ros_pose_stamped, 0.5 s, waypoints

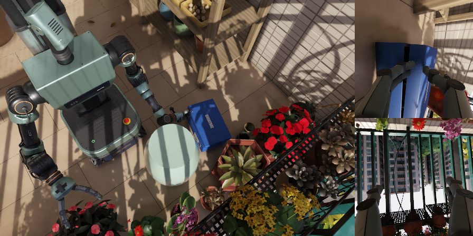R 573 -250 659, 92 14 -37, -15 99 1, 126, tips 0 -75 146, 12 74 147, -12 74 147. L 299 512 148, 6 86 -51, 10 50 86, 19, tips 0 26 145, 12 -5 145, -12 -14 148. Camera 827 -22 1633, -33 27 -90, 59 81 3
right_pose: {position: {x: 0.5731, y: -0.2504, z: 0.6588}, orientation: {x: -0.058, y: 0.826, z: 0.045, w: 0.558}}
right_gripper: {position: 0.1261}
right_thumb: {thumb_x: 0.0000, thumb_y: -0.0749, thumb_z: 0.1456}
right_index: {index_x: 0.0115, index_y: 0.0737, index_z: 0.1467}
right_middle: {middle_x: -0.0115, middle_y: 0.0737, middle_z: 0.1467}
left_pose: {position: {x: 0.2991, y: 0.5125, z: 0.1484}, orientation: {x: 0.060, y: 0.866, z: 0.496, w: 0.000}}
left_gripper: {position: 0.0190}
left_thumb: {thumb_x: 0.0000, thumb_y: 0.0263, thumb_z: 0.1449}
left_index: {index_x: 0.0115, index_y: -0.0053, index_z: 0.1449}
left_middle: {middle_x: -0.0115, middle_y: -0.0142, middle_z: 0.1484}

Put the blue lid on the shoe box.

right_pose: {position: {x: 0.5731, y: -0.2505, z: 0.6586}, orientation: {x: -0.058, y: 0.826, z: 0.044, w: 0.558}}
right_index: {index_x: 0.0115, index_y: 0.0736, index_z: 0.1468}
right_middle: {middle_x: -0.0115, middle_y: 0.0736, middle_z: 0.1468}
left_pose: {position: {x: 0.2860, y: 0.5078, z: 0.1438}, orientation: {x: 0.057, y: 0.867, z: 0.495, w: 0.002}}
left_gripper: {position: 0.0043}
left_thumb: {thumb_x: 0.0000, thumb_y: 0.0143, thumb_z: 0.1409}
left_index: {index_x: 0.0115, index_y: -0.0033, index_z: 0.1445}
left_middle: {middle_x: -0.0115, middle_y: 0.0029, middle_z: 0.1412}
